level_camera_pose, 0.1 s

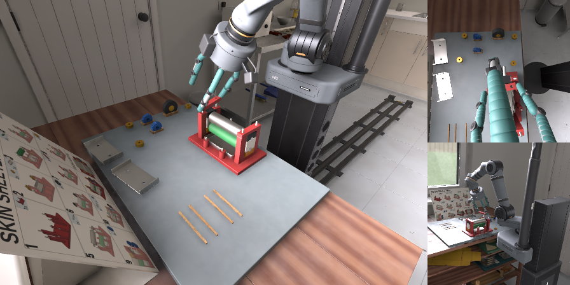R -16 289 616, -36 87 34, 18 -29 94, 93. Base. Camera 467, 2 60 80, 100 -3 0
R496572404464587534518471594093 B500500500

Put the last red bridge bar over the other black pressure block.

R496572411462583540533472590081
